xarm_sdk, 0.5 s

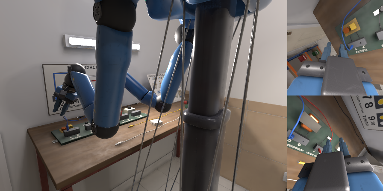R 510 -98 134, 44 -23 -87, 68 -55 49, 28. L 512 234 135, 37 29 -88, -68 -55 -47, 28. Base. Camera -285 513 384, 64 -74 -22, -75 -66 1
right.set_servo_cartesian([510.2, -98.0, 134.1, 150.4, -4.8, 53.8])
right.set_gripper_position(255)
left.set_servo_cartesian([511.9, 233.9, 135.1, -151.8, -0.2, -51.1])
left.set_gripper_position(254)
base.move(0.0, 0.0, 0.0)

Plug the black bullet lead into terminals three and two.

right.set_servo_cartesian([531.0, -109.6, 132.8, 149.3, 1.4, 57.2])
left.set_servo_cartesian([530.8, 234.4, 133.6, -151.0, 5.4, -54.8])
base.move(0.1, 0.1, 0.0)
